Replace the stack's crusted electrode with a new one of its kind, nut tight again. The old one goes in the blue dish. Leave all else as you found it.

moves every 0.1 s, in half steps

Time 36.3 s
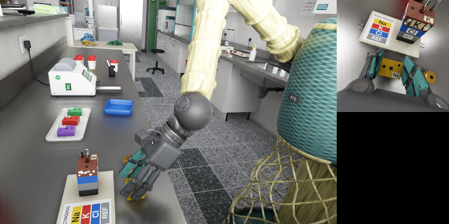C525 R487597353444582486475500597053e545469447

R501504498
R500504500
hold
hold
R500500500
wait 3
R500500500500500500513
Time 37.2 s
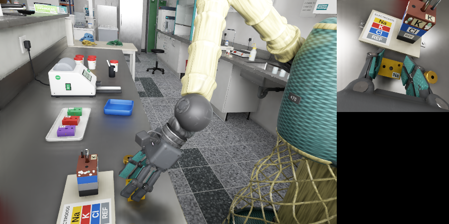C525 R487597353444582486475500597053e545469447

hold
hold
hold
R500492500
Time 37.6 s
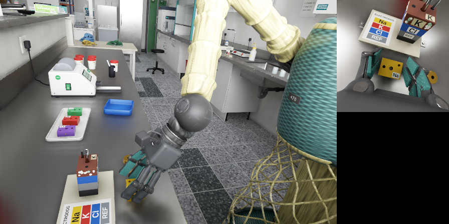C525 R487597353444582486475500597066e545469447

R500474500
R500450500
R501422503
R499404502
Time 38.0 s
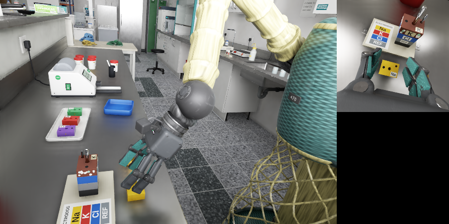C525 R487586353444582486475500597066e547463451

R496398498
R487402499500500500506
R476414500
R458430500
